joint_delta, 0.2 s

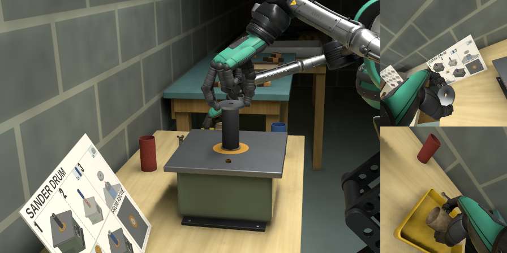R joints 47 62 -58 84 47 -43 22, 569 -407 67, 1 -18 -98, 100 9 -1, 48, tips 15 14 124, 24 77 125, 6 77 125, -10 43 56, -22 42 51. L joints 144 90 -114 135 73 -94 65, 397 334 386, -1 1 -100, -91 -42 0, 48, tips 15 -14 125, 24 -76 126, 6 -78 126, -10 -43 56, -22 -41 51. Torso joints 265. Base. Camera 237 1272 633, 24 -92 -30, -97 -24 -4

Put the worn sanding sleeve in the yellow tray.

R484482496476479525510485t501511499i499494500m500496499r500500500l501499501 L500500500500500500500485t501487499i499506499m500506499r500500500l500500500 B500500500
